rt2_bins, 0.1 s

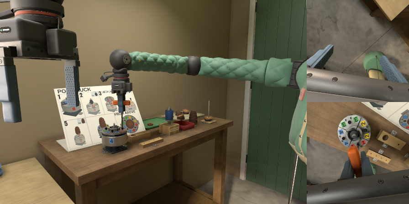R 838 34 182, 0 0 -100, 14 -99 0, 15. L 705 567 294, 0 0 -100, 0 -100 0, 110. Base. Camera 447 827 350, 30 -94 -16, -95 -30 -1

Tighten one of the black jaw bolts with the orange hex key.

0 128 128 137 128 128 138 254 128 128 128 128 128 128 0 128 128 128
